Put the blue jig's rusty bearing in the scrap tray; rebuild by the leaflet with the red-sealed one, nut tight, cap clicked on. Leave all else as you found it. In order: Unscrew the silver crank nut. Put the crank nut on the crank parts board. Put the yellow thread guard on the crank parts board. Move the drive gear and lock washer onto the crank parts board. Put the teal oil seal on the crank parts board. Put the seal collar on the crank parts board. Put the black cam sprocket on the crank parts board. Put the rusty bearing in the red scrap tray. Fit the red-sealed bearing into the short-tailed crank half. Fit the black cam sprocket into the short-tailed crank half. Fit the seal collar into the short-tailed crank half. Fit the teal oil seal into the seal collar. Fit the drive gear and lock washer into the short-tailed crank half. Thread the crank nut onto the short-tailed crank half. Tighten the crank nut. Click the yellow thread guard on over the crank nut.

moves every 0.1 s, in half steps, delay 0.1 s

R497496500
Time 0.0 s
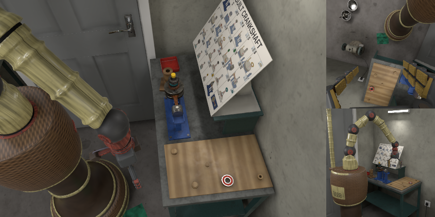C555 R462696327500600500459500591132e396549354

B503500500
B509500500
R500498503 B518500500
B526500500
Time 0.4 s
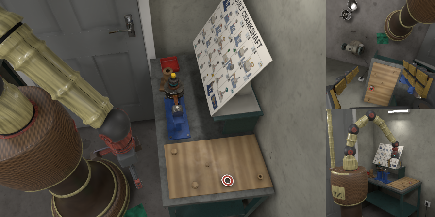C555 R464696328501600500459500591132e398549355

B533500500
B536500501
B537500501
B535500500
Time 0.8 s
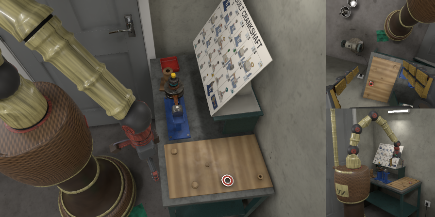C555 R478696334500600500459500591132e410550360

B530500500
B522500500
B513500500
hold
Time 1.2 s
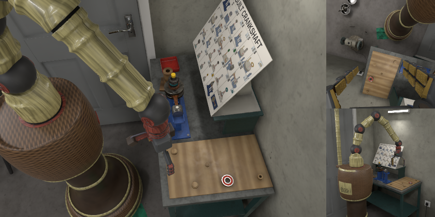C555 R488696338500600500459500591132e420549365

hold
R496496501
hold
hold
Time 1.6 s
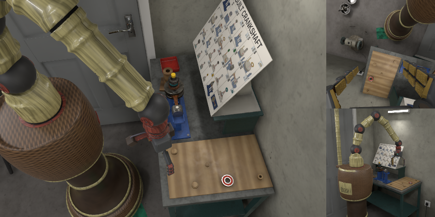C555 R487696338501600500459500591132e421549365

hold
hold
hold
R497484515500512500460
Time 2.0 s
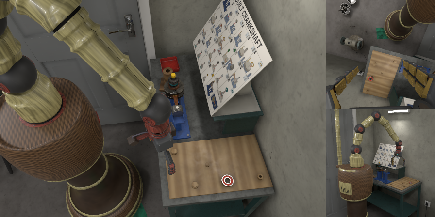C555 R488696338500600500459500591132e422549365

R499472534500528500460
R506464570500550500460
R506466603500568500500
R509472622500578500500
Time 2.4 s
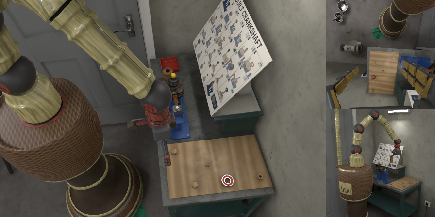C555 R489690351500600499492501600128e418546373

R509480625500580500460
R507486623503580500460
R509488622503578500464
R510490623502578499500
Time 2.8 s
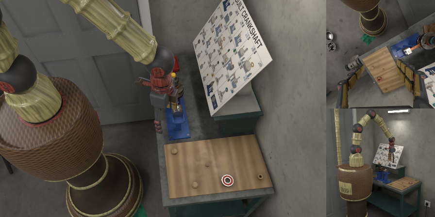C555 R491687377500600499548501588094e417544383

R510492623502580499500
R509494625502580499500
R509496625503580500500
R510500626503580500500
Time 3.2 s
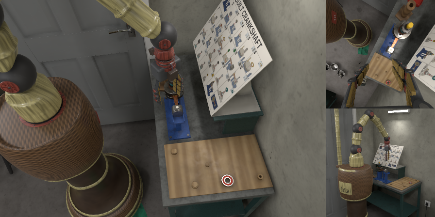C555 R493687399500600498584501554076e418544391

R511504625502580499500
R510506623502580499500
R508512620502578499500
R509522609503574497500
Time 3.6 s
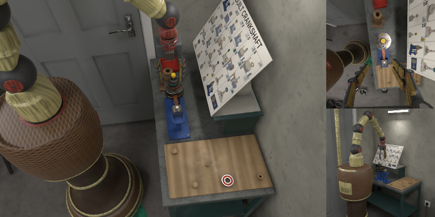C555 R496688429500600499600500492076e422548405

R508530592502566499500
R505522553502542499500
R502508519
R499498498504502499500
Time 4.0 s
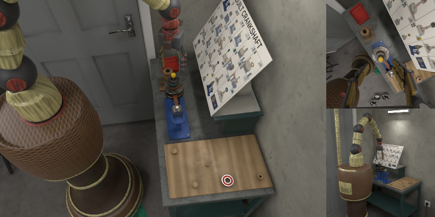C555 R498693442500600498592499461076e426552412

hold
hold
hold
hold
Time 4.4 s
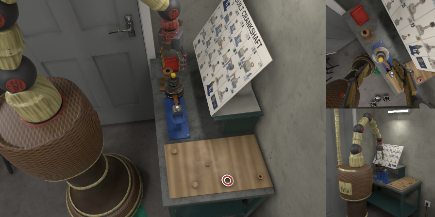C555 R497693441500600500592500461076e426552411

R500496497
R499494496
hold
hold
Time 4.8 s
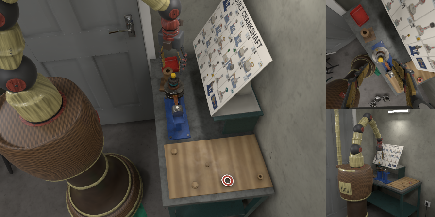C555 R498693441500600500592500462076e426552411

hold
R500512500500500500460
R503528503500500500460
R501544504500500500460
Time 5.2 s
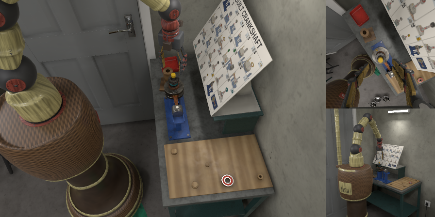C555 R498696442500600500592500462076e428554412

R503550503
R500554500
R499552498500500500461
R497540497
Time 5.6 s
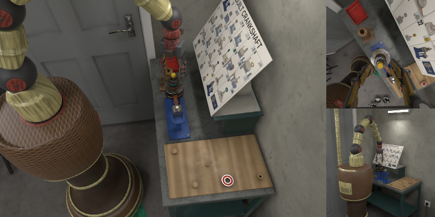C555 R498707443499600499592500462058e434560415

R497526497
R499508498
R497504497
R496504498500500500500
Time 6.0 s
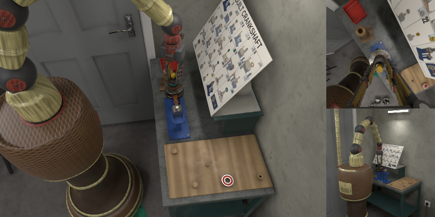C555 R499710443500600500592500461035e435561416

hold
R496504498
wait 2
R493498498
R493492498
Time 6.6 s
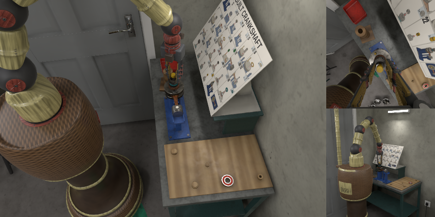C555 R499710443500600500592500461034e435561416

R493492498
hold
hold
hold
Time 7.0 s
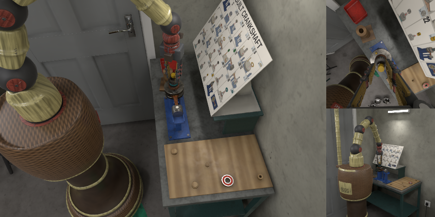C555 R498710443500600499592500461034e434561415

hold
hold
hold
R499494496
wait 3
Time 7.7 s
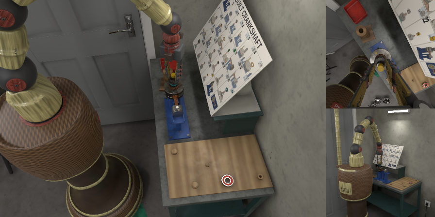C555 R498709442500600499592500461034e434560415

R499498498500500500480
hold
hold
R497496497
hold
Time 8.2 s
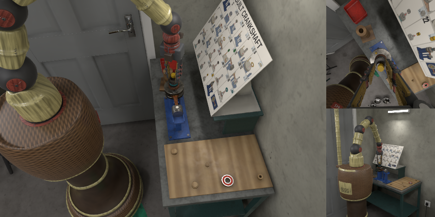C555 R498709443500600499592500461034e434561415

hold
hold
hold
hold
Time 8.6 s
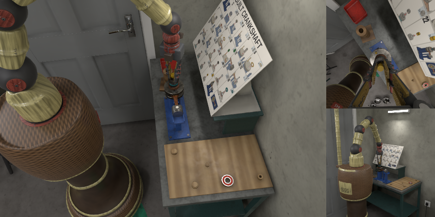C555 R498709443500600499592500461022e434560415

hold
R499496498502498499490
R499496498502480499500
R499496498500462500500
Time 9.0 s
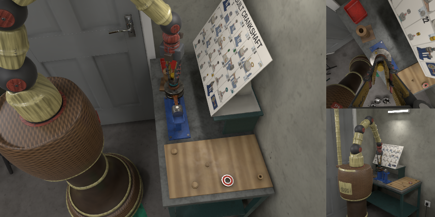C555 R498709442500600500593500463021e434560415

R499496498500452500500
R497496497500448500500
R497496497501428502500
R497496497501406502500
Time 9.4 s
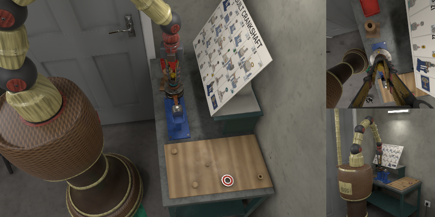C555 R498709443500600499600500506021e434560415

R497496497501396502500
R497496497501394502500
R497496497501392502500
R497496497501392502500
